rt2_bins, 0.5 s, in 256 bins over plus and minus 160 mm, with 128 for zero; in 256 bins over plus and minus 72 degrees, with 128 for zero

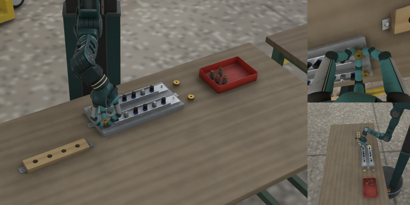R 408 47 42, -1 0 -100, -32 -95 0, 19, tips 0 -18 152, 16 9 152, -15 9 152. Base. Camera 1784 60 1229, -77 9 -63, 8 100 4

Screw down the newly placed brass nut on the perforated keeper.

0 128 129 128 128 128 49 247 128 122 130 136 133 132 120 133 132 128 128 128
